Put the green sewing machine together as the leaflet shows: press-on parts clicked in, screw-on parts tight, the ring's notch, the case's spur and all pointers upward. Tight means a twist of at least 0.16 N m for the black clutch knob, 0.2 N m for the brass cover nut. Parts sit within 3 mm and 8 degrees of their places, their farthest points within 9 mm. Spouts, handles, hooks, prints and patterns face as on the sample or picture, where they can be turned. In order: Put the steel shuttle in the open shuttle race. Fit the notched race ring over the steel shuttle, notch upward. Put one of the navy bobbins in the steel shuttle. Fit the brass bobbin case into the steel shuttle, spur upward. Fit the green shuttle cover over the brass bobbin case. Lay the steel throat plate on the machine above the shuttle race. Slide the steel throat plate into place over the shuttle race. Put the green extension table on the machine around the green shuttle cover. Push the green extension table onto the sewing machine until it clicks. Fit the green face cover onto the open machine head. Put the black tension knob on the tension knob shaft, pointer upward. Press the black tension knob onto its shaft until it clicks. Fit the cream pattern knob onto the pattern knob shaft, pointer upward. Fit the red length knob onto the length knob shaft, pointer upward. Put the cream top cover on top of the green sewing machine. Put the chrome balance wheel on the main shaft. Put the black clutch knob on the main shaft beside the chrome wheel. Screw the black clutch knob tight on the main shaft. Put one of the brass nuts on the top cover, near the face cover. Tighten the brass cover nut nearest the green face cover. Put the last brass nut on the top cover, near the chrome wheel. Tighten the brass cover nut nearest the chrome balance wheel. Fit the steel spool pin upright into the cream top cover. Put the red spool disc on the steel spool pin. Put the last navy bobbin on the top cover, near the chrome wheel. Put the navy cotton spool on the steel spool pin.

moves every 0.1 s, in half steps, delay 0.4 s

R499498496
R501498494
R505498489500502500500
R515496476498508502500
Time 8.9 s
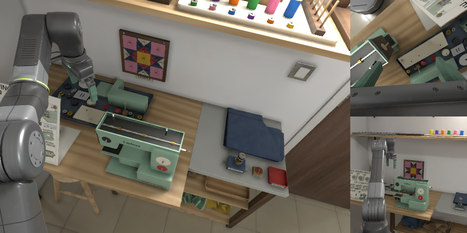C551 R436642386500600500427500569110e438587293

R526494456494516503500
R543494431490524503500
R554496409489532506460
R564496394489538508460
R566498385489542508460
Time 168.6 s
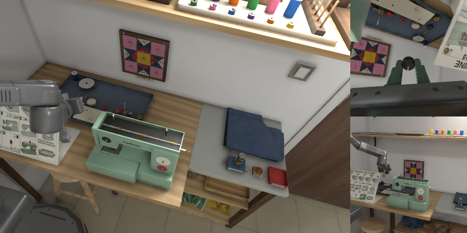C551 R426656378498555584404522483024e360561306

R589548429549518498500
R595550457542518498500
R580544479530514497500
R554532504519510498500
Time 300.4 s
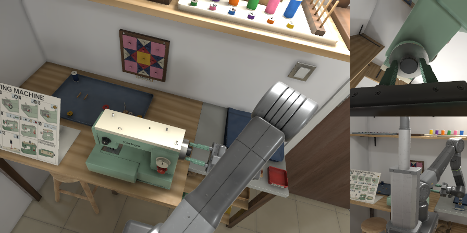C551 R531673350403499525481570431044e567582324

R497500500602500475500
R498498497603502473500
R498498497603502473500
R499498498602500472500
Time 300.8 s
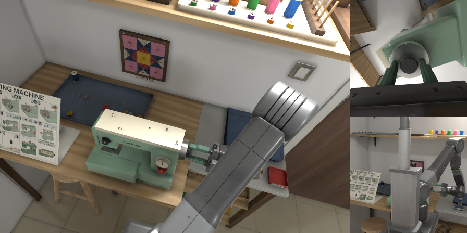C551 R531673350403500525497600491044e567582324

R497500500602500472500
R496500498603500473500
R498500497602500475500
R499498498602500475500
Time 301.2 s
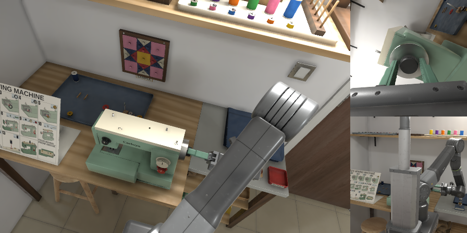C551 R531673350403500525516576562044e567582324

R499498498600500473500
R496498498590500476500
R496498498574500481494
R499498498543500490500
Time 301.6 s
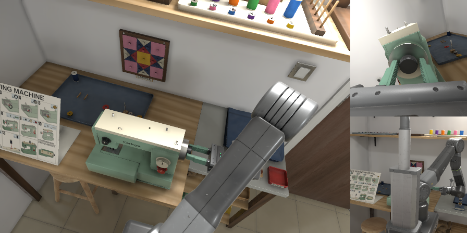C551 R531673350403499525525508597044e567582324

R499500498515500496500
hold
R496498498500500500494
hold
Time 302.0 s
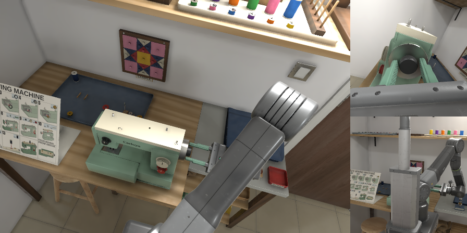C551 R531673350403500525523457587044e567582324

R497498500500500500494
hold
hold
hold
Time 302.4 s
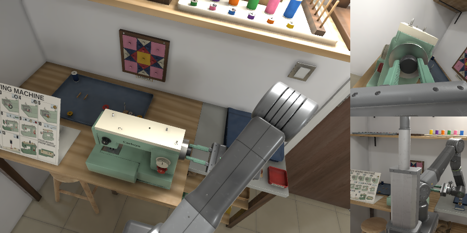C551 R531673350403500525522454586034e567582324

R497498500475500507500
R497498500445500514500
R497498500426500519500
R497498500417500521500
R497498500420500521500
R497498500431500518500
R497498500444500516500
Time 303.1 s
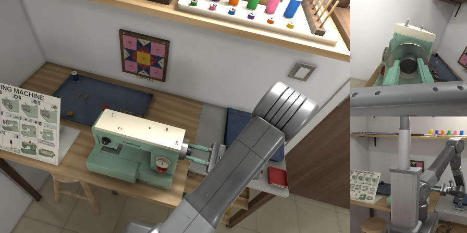C551 R531673350403500525524473593034e567582324

R497498500453500514500
R497498500457500513500
R497498500459500512500
R497498500457500513500
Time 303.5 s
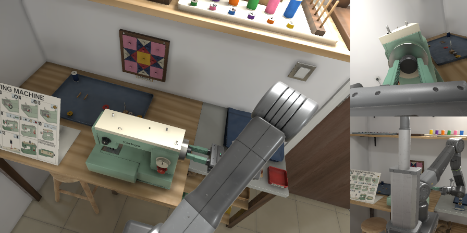C551 R531673350403500525523535591034e567582324

R497498500457500513500
R497498500457500513500
R497498500459500512500
R497498500467500510500
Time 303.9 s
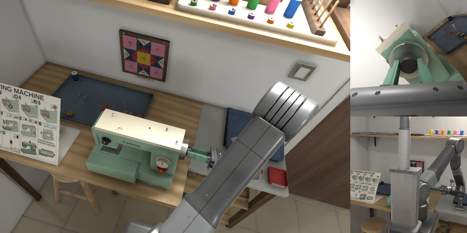C551 R531673350403500525519564574034e567582324

R497498500478500507500
R497498500482500506500
R497498500485500507500
R497500500503500498500
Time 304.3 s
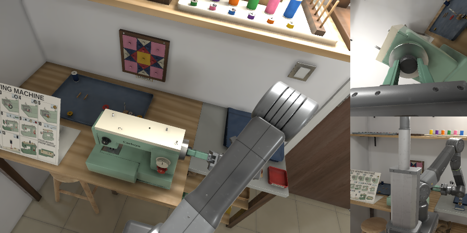C551 R531673350403501525514584552034e567582324

R498500497
hold
R498500497502500499500
hold
